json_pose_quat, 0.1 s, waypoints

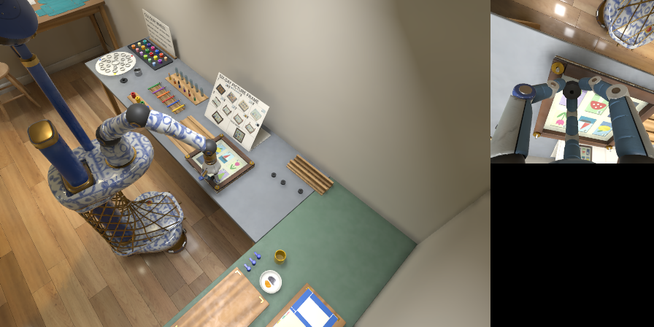R 405 -349 915, 0 1 -100, 5 100 1, 23, tips 0 -19 146, 17 9 146, -17 9 146. Base. Camera 67 -1133 2186, 33 49 -81, 82 -57 0
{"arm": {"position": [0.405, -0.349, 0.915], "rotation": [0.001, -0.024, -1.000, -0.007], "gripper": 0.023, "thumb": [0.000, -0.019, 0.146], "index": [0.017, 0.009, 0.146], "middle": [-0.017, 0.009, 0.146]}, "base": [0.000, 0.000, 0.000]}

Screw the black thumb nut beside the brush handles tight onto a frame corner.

{"arm": {"position": [0.405, -0.378, 0.911], "rotation": [0.000, -0.028, -1.000, -0.008], "gripper": 0.008, "thumb": [0.000, -0.013, 0.144], "index": [0.008, 0.003, 0.142], "middle": [-0.009, 0.005, 0.142]}}
